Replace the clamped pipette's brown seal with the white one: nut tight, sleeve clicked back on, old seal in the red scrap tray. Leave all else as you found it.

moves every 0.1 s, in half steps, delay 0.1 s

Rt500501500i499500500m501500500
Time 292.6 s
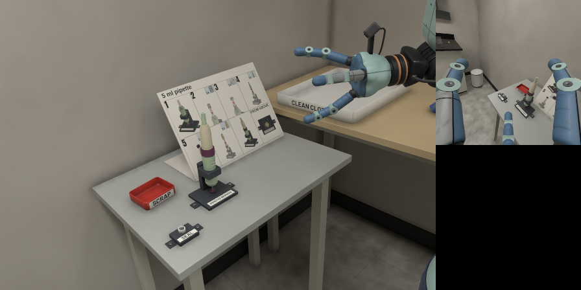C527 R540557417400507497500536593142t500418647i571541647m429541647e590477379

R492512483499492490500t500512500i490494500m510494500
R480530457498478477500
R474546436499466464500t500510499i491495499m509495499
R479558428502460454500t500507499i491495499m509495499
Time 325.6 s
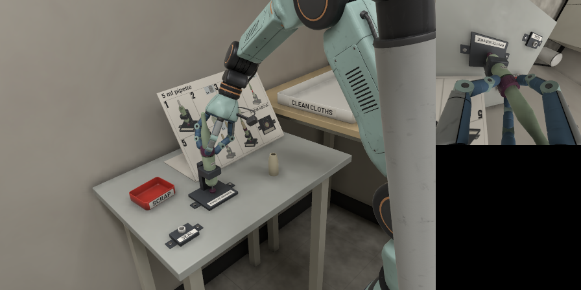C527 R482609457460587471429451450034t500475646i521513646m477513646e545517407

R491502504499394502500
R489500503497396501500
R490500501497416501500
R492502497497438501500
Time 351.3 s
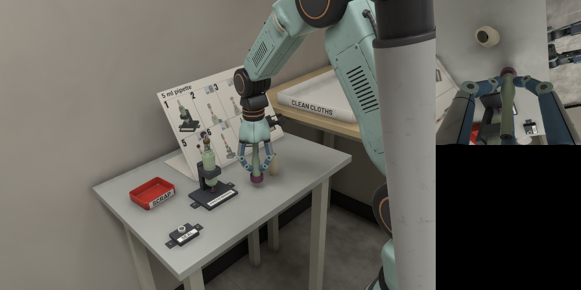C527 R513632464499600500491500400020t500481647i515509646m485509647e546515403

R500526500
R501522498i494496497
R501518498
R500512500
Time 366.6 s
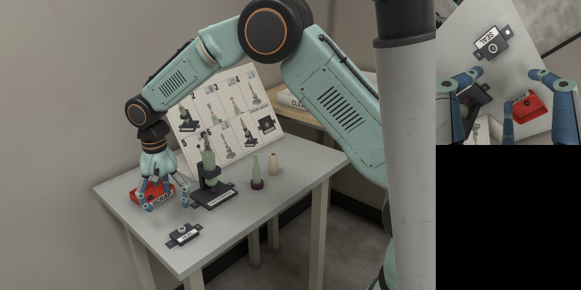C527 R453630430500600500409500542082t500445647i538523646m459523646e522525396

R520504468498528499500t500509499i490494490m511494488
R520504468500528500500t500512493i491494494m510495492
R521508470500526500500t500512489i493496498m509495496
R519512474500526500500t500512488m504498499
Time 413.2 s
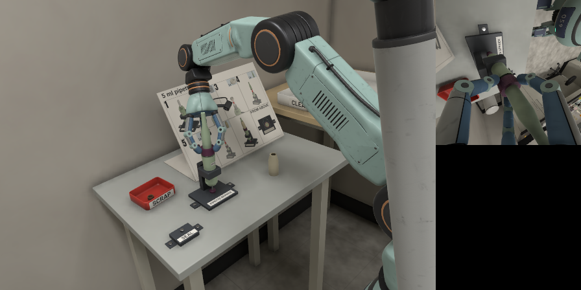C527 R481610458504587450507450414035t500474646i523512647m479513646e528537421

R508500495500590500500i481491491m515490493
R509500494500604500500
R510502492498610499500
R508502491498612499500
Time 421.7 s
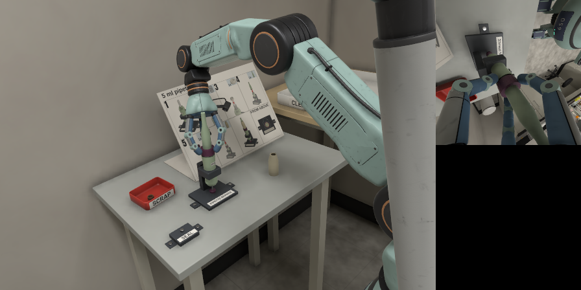C527 R481610458508586450513450415038t500471647i523513647m478513647e528538422

Rt500515495i483490492m517490492
hold
Ri483491492
Rt500513495
R501498498500512500500
R503498499500534500500
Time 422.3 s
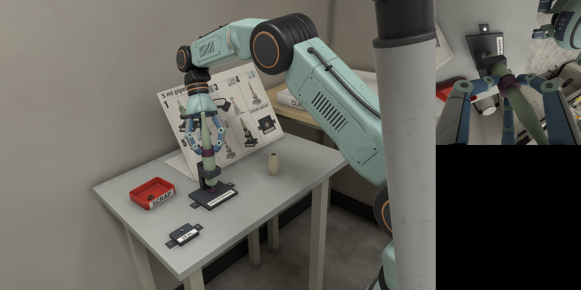C527 R481610458507587451512450414035t500474646i522512646m479512646e528538422

R506498499500560500500
R509500496498584499500
R510500495498602499500
R511500493498610499500t500512496m514493493
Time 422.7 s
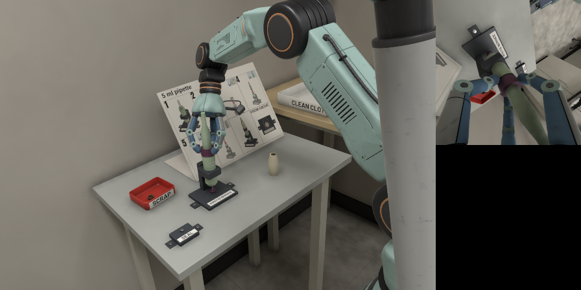C527 R481610458482587454469450419035t500474646i524513647m480512646e535530418

R511498490498612499500i480491491
R507500488498614499500
R506500487500614500500
R504500486500614500500
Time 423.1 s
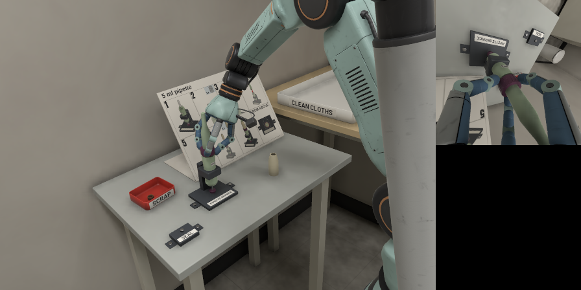C527 R481610458453587483419450469035t500474646i524513647m480512646e546515404

R501500487497604501500
R498500487499584502500
R496500491500568500500i481490491m516492492
R496500491500562500500
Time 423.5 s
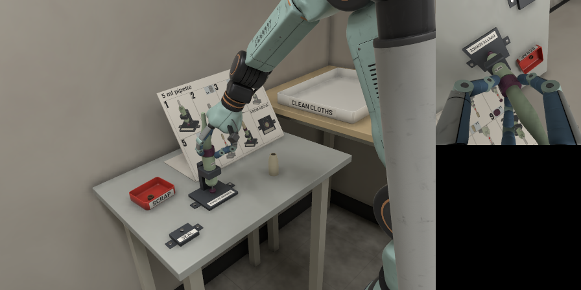C527 R482610457453587517418450529035t500475646i523513647m479513646e553507389

R495500492499558502500
R494500494499550502500
R494500494499548502500
R494500494502548501500
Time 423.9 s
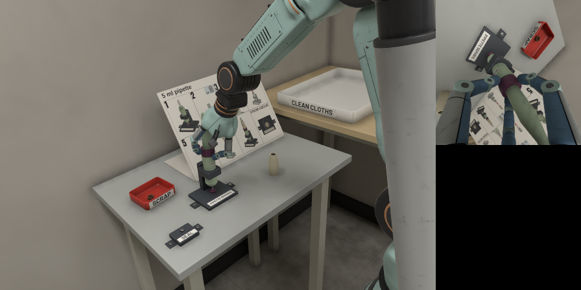C527 R482610456464587533436451560034t500475646i523513647m479513646e554506385

R493500496502548501500
R492500495502556501500t500509497i481492491
R490500496502566501500i480491491m517490492
R491498499502568501500
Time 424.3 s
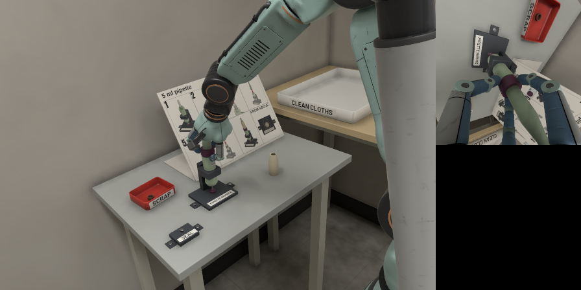C527 R482611456480587545464451579034t500476645i523514647m479514647e552506384

R491498499502564501500
R493498500502556501500
R493498500502534501500
Ri480492491m517492492
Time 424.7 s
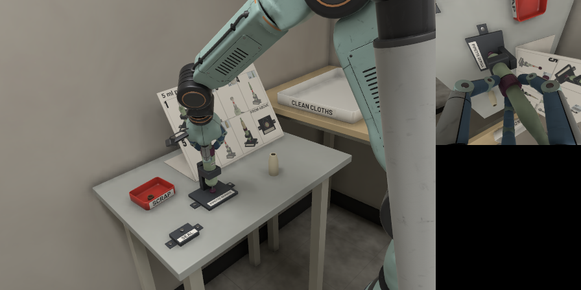C527 R481610456501587549501451587034t500475646i523513647m479513647e545509387

hold
hold
R494498501503520499500t500512495i476489487m521490489
R493498503503540499500t500521490i466483478m531484480
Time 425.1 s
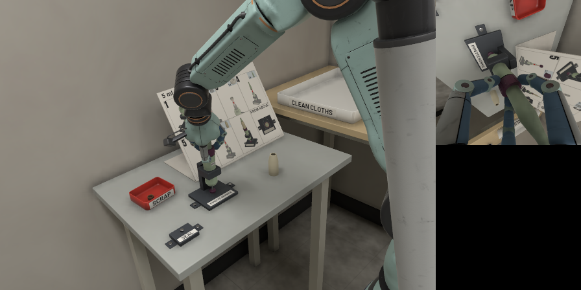C527 R481610456503587549505451587034t500475646i523514647m480513647e543510388

R492500502503548499500t500525487i462480473m535481475
R493498503502552501500i462480472
R491498504503554502500i461482473
R490498505504554500500m532482476
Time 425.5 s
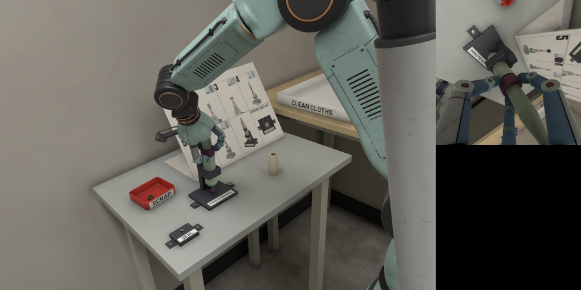C527 R481610455520587544535451580033t500477645i525512647m482513646e536514391

R491498506503554499500t501523489i459484472m532481475
R493498507503554499500
R495500508503554499500t501521490m533479474
R495500508504554498500
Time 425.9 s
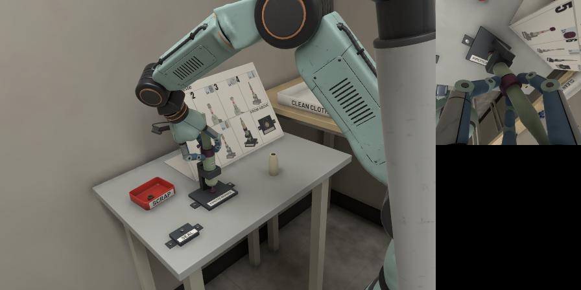C527 R480611455536587533563452560032t500478644i525511646m482515647e528520395

R496498510504552498500t501521490i458487473
R496498510504544498500t501521490i457490473m531475473
R500500504502528497500t501521491i458492475m532472472
R503498502502512497500t501520491i459495476m531470471
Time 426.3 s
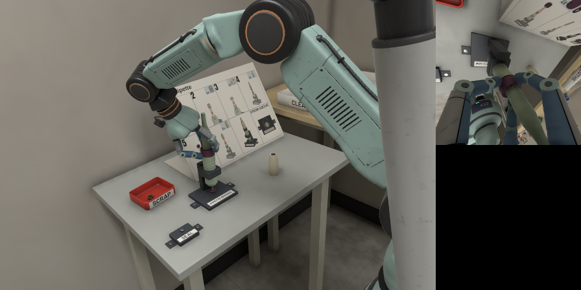C527 R479611456544588520579452537032t500479644i523506644m482520648e522527400

R503498502
R503500502t501520492i458497476m533470469
Rt501515494i465495482m529479479
Rt500505498i489497496m510491495
Rt500499500i501500500m499501500
Rt500497500i502502500m497502500
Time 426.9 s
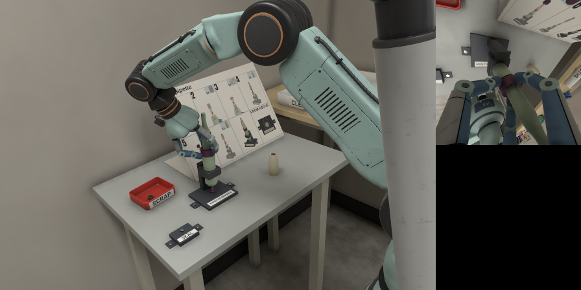C527 R480610456545587519580451535033t500478644i524505645m480518648e522528401

Rt500496500i503503500m496503500
Rt500488502i507508501m488504499
Rt500486502i507511501m490501499
Rt500488502i503509502m494498499
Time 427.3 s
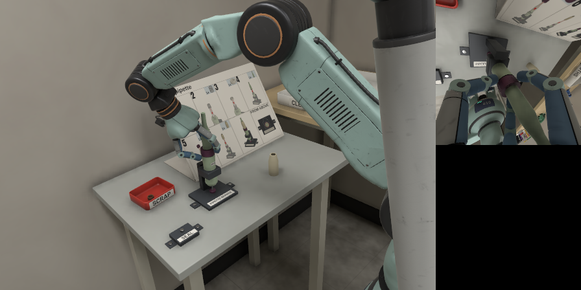C527 R480610456546587519580450534049t500469645i530511645m473521648e521528401

Rt500498501
hold
R500496500t500503500
R500480500499500502500m500499500
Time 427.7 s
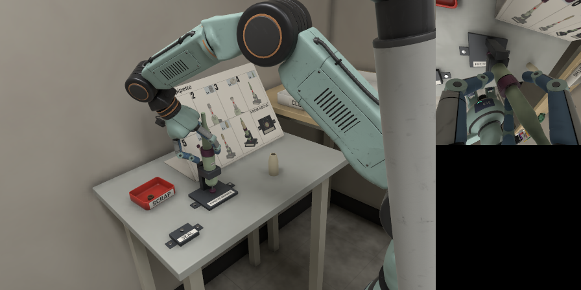C527 R480610456546587519580450534057t500463647i531518647m469519647e521528401

R500464500499500506500
R503464502494500517500
R506470501487500529500
R506476501483500534500
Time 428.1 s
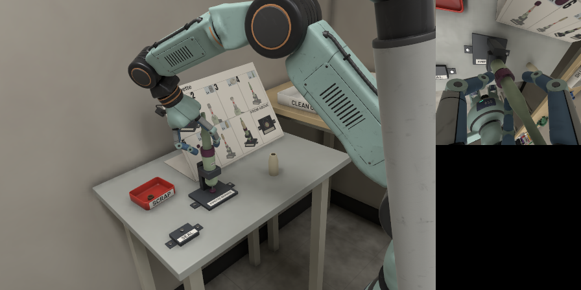C527 R480604457538591516584459535056t500464647i531518647m469518647e525525400

R507482504484500537500
R509482512483502543500
R510480522481502542500
R511486547488500528500
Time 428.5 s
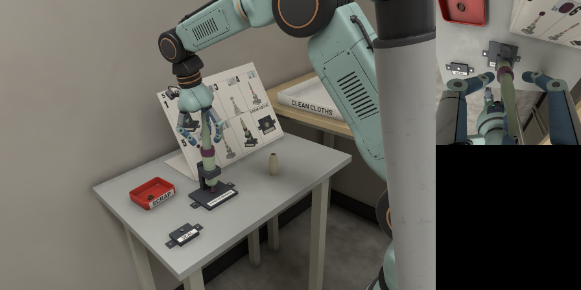C527 R481600458509600503592491538056t500464647i531518647m469518647e536517399

R517498567495498511500
R539510566499496502500
R567518556500494500500
R587524538500492500500
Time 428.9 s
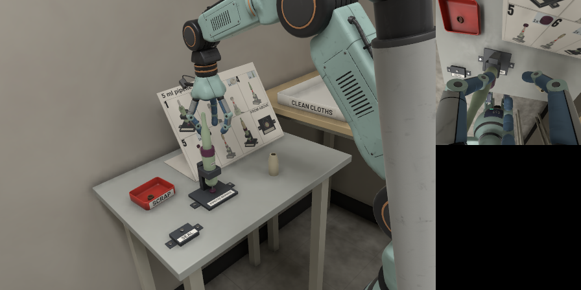C527 R487600471500600499591500540056t500464647i531518647m469518647e539518404

R597526525502490501500
R597528518503490499500
R598530516501490498500
R595534517499490497500
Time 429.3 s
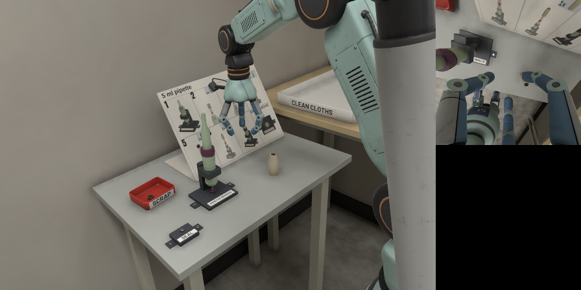C527 R508606477499600500588501547056t500464647i531518647m469518647e546515404

R591540517500488500500
R573556512500486500500
R550568507501484498500
R524556503501486498500
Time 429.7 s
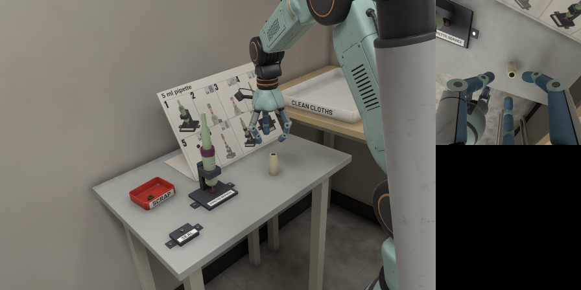C527 R526617480499600500583501555056t500464647i531518647m469518647e551514406

R507538500501492498500
R500522500500496500500
R500510500500498500500
hold
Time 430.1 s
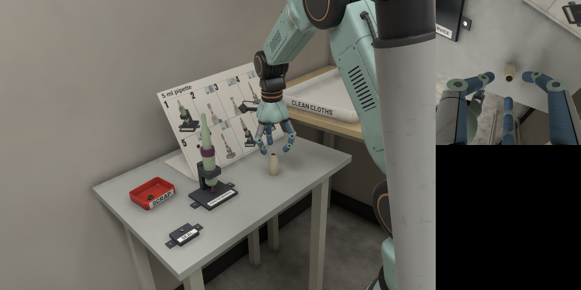C527 R528624480500600500580501560056t500464647i531518647m469518647e550516409

hold
hold
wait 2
R499516502
R498536503
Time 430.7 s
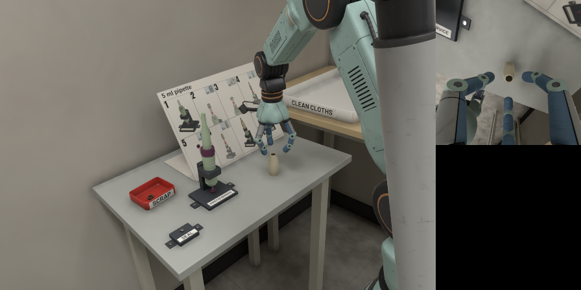C527 R528625480500600500580500560056t500464647i531518647m469518647e550516409

R496554502500498500500
R497560501
R500550500
R500530500
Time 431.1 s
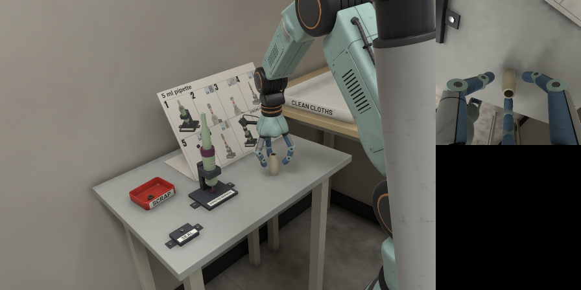C527 R528636481500600500579500561056t500464647i531518647m469518647e548520414

R500516500
R500508500
hold
hold
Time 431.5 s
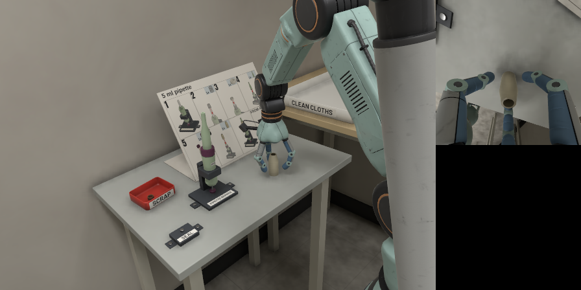C527 R528640481500600500579500561056t500464647i531518647m469518647e547522416

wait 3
Rt500505500i495497500m505497500
hold
Rt500505500i495497500m505497500
Rt500505500i495497500m505497500
Rt500505500i495497500m505497500
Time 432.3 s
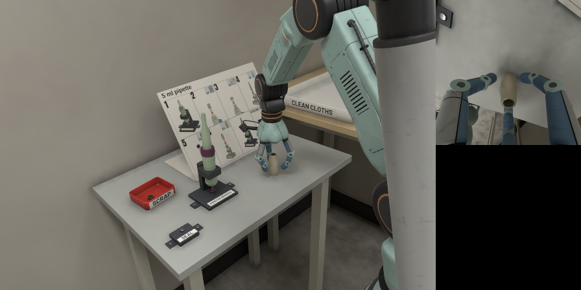C527 R528640481500600500579500561046t500469647i527515647m473516647e547522416

Rt500505500i495497500m505497500
Rt500505500i494497500m505497500
Rt500505500i495497500m505497500
Rt500505500i494497499m505497499
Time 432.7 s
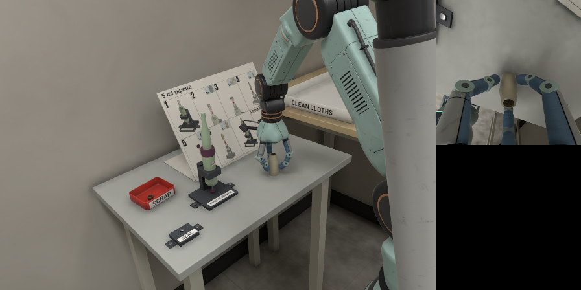C527 R528640481500600500579500561033t500475647i521512647m479512647e547522416

Rt500505500i494497499m506497499
Rt500502499i496498498m504498498
Rt500504497i493496496m508496496
Rt500506497i490494495m510494495
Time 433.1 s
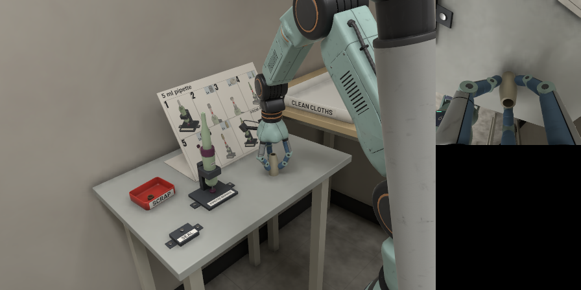C527 R528640481500600500579500561027t500479647i518510647m481511647e547522416

Ri491495496m509495496
R500494500
R500484500
R500470500
